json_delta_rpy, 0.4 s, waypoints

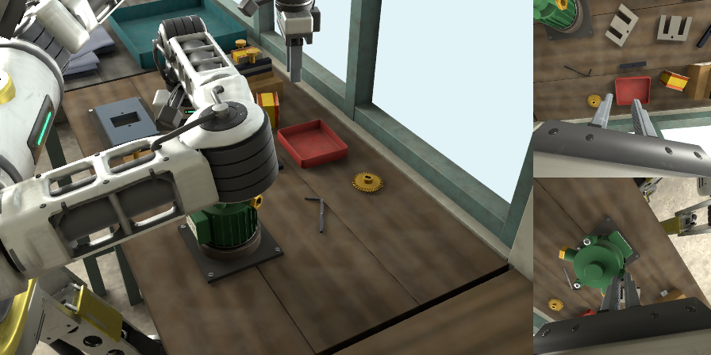R 289 137 159, 0 0 -100, -99 12 0, 9. L 474 321 216, 0 0 -100, 0 100 0, 34. Base. Camera 326 -605 679, 8 79 -60, 99 -12 -3

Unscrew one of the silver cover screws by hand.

{"right": {"position": {"x": -0.3, "y": 1.0, "z": 0.0}, "rotation": {"roll": 0.3, "pitch": 0.3, "yaw": -17.7}, "grip": 0.17}, "left": {"position": {"x": -0.2, "y": 0.1, "z": 0.1}, "rotation": {"roll": 0.0, "pitch": -0.1, "yaw": 0.0}}}
